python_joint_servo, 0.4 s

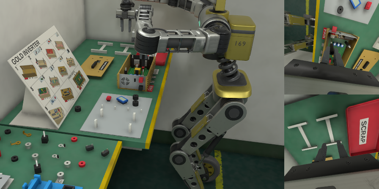R joints 92 54 -87 72 90 -96 -69, 518 -382 136, 0 0 -100, -100 5 0, 33. L joints 94 30 -83 116 97 -97 -7, 357 71 156, 1 0 -100, 100 -5 1, 13. Torso joints 358. Base. Camera 209 1457 710, 9 -87 -48, -99 -12 3
right.servo_j([1.612, 0.946, -1.510, 1.259, 1.571, -1.670, -1.209])
right.gripper.move(0.033)
left.servo_j([1.641, 0.525, -1.450, 2.018, 1.688, -1.686, -0.118])
left.gripper.move(0.013)
torso.move(0.358)
base.move(0.000, 0.000, 0.000)

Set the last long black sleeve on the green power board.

left.servo_j([1.615, 0.530, -1.468, 2.027, 1.656, -1.666, -0.116])
left.gripper.move(0.000)
